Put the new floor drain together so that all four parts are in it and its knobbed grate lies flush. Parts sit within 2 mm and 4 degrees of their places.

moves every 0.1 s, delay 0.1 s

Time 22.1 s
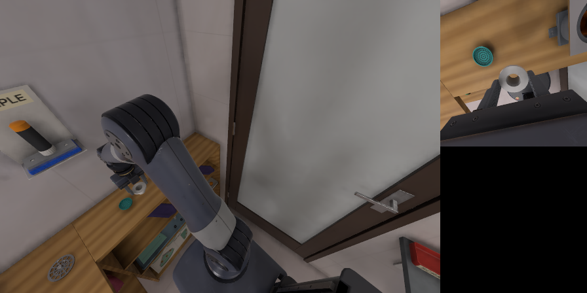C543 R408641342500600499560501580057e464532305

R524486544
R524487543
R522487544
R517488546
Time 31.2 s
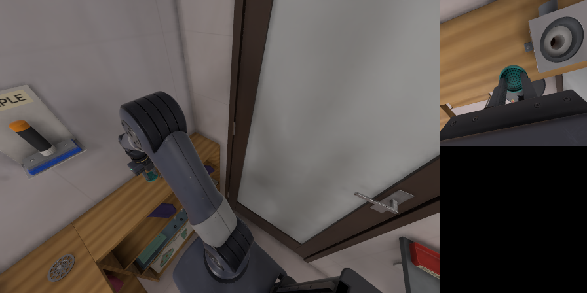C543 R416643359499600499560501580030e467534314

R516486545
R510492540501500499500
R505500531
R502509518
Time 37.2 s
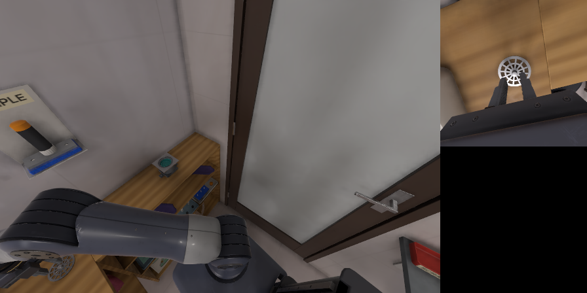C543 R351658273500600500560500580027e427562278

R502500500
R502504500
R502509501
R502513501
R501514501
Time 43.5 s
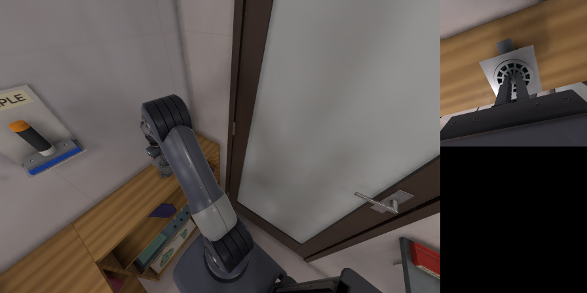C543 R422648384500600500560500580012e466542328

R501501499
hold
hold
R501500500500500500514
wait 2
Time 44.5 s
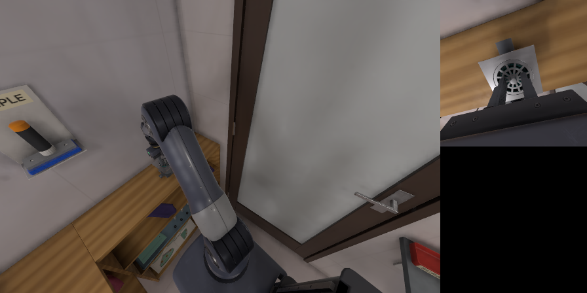C543 R423648383500600500560500580034e466543328

R504465495
R509461489
R516464481
R518472479
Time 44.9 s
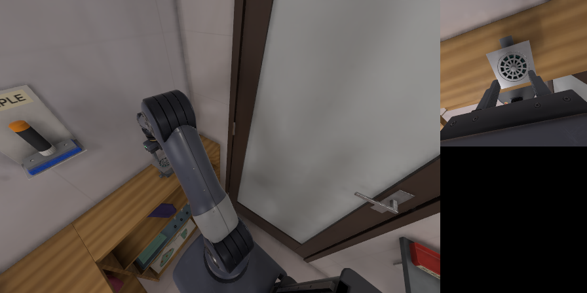C543 R424635381500600500560500580060e471537322

R515482483
R509491490
R504497495
hold
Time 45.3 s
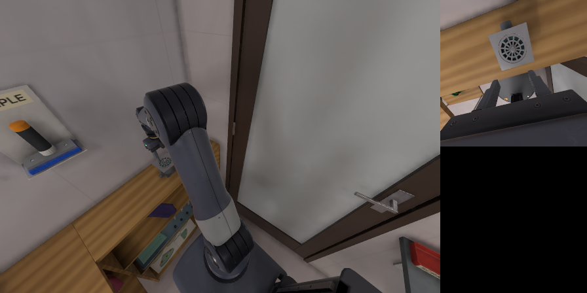C543 R430626374500600500560500580060e477530315

hold
hold
hold
hold
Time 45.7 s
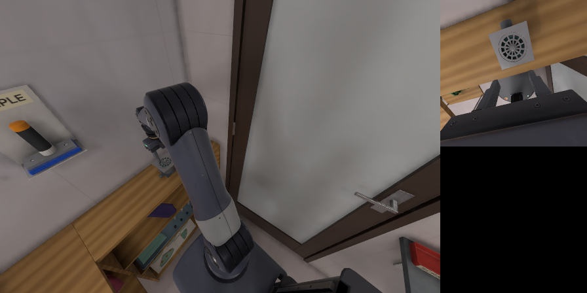C543 R430626374500600500560500580060e477530314

hold
hold
hold
hold
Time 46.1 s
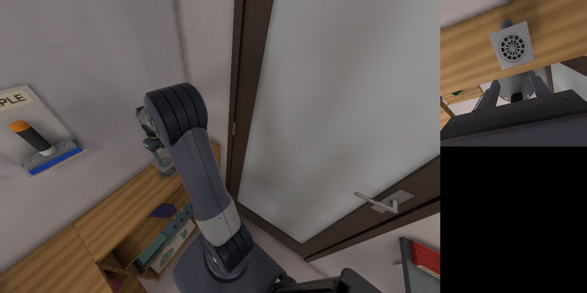C543 R430626374500600500560500580060e477530314

done
